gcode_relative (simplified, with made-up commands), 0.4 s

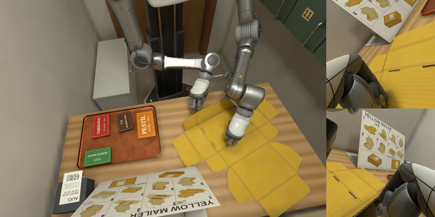R 458 -27 64, 37 -15 -92, 49 -80 33, 0, tips 22 47 87, 18 55 135, 6 47 80, -11 43 72. L 626 44 17, 7 -7 -99, -70 71 -10, 0, tips 22 -48 87, 19 -49 133, 6 -47 81, -11 -43 71. Base. Camera 807 -281 751, -52 11 -85, 32 94 -7

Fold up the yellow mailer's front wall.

T1 G91 G1 X0.7 Y0.3 Z0.4 A0.2 B-0.2 C0.0 S0.0
T1 M100 (index) 0.4 -1.3 -0.4
T2 M100 (index) 0.6 3.7 -1.9
